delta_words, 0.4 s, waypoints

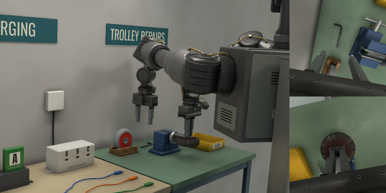R 205 389 1630, 0 100 0, -63 0 -77, 12. L 18 374 1769, 1 100 1, 79 0 -61, 60. Base. Camera 1352, 1 15 99, 100 -6 0

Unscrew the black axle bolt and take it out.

R left 1 ccw 55 close 12 L right 0 tipaway 0 B500500500
